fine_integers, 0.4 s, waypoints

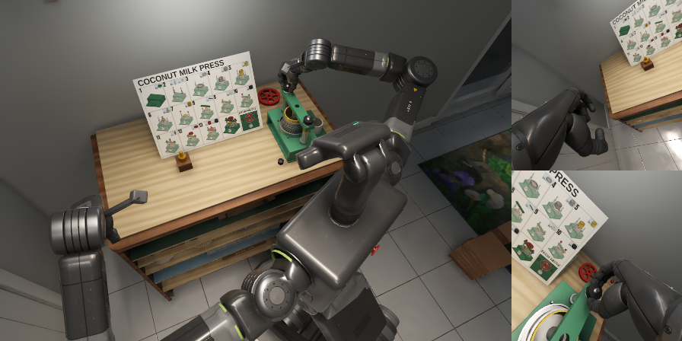R 457 -370 211, 0 0 -100, 96 -27 0, 25, tips 15 27 124, 24 67 126, 7 68 126, -9 41 58, -21 41 53. L 373 368 321, -1 0 -100, -98 18 1, 21, tips 17 -22 107, 17 -72 108, 6 -43 74, -10 -40 66, -22 -39 60. Base. Camera -56 354 977, 37 -41 -83, -73 -69 1
45692,-37032,21113,25040,18964,-16,2481,1516,2746,12399,2394,6691,12555,668,6762,12564,-949,4065,5824,-2135,4067,5292,37270,36823,32100,20052,-24143,-64,2060,1661,-2193,10681,1670,-7174,10778,624,-4332,7398,-1003,-3979,6586,-2156,-3858,5977,0,0,0

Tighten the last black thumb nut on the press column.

45818,-37062,21146,30665,6787,10,1018,1660,4669,11792,2201,5584,12248,613,5597,12150,-1000,4147,5660,-2140,4186,5066,37304,36905,32034,20053,-24139,-69,2073,1656,-2198,10682,1695,-7197,10791,626,-4333,7409,-1009,-3977,6575,-2130,-3857,5988,-7,-2,-2
